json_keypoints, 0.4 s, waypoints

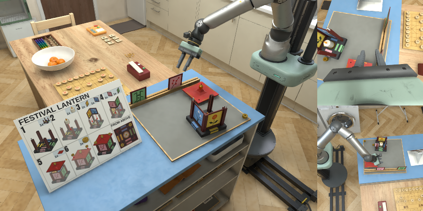R 670 -118 186, 62 12 -78, 23 -97 3, 30. Base. Camera 1400 706 858, -44 -62 -65, -82 58 1
{"arm": {"points": [595.7, -132.6, 279.2, 664.0, -93.8, 185.1, 675.5, -143.0, 186.7]}, "base": [0.0, 0.0, 0.000]}

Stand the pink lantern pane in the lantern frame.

{"arm": {"points": [576.0, -143.7, 231.3, 660.8, -120.6, 145.8, 659.8, -171.0, 146.0]}}
